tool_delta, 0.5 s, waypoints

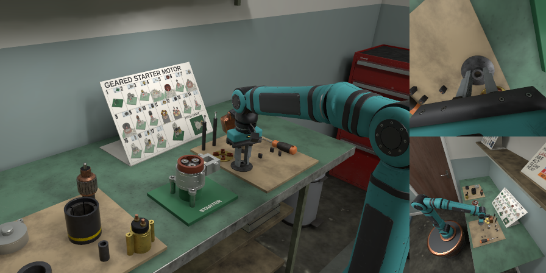R 150 624 1100, 0 100 0, -89 0 -46, 25. Base. Camera 654, 2 44 90, 100 -4 0

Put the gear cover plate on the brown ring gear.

R508522418500500487489 B500500500
